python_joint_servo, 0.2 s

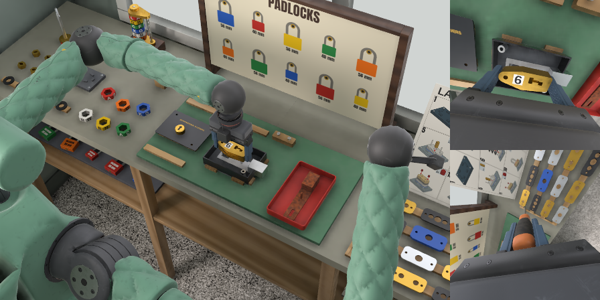R joints -33 85 69 110 90 -100 -108, 571 -697 281, 44 0 -90, -75 -55 -36, 29. L joints 92 6 -84 102 -87 95 -84, 604 -239 65, 0 0 -100, 0 -100 0, 92. Torso joints 457. Camera -283 -877 1361, 52 39 -76, 54 -84 -6
right.servo_j([-0.578, 1.479, 1.201, 1.921, 1.574, -1.741, -1.886])
right.gripper.move(0.029)
left.servo_j([1.611, 0.110, -1.474, 1.782, -1.519, 1.658, -1.468])
left.gripper.move(0.092)
torso.move(0.457)

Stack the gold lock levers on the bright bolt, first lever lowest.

right.gripper.move(0.001)
left.servo_j([1.606, 0.111, -1.478, 1.785, -1.525, 1.654, -1.467])
left.gripper.move(0.082)
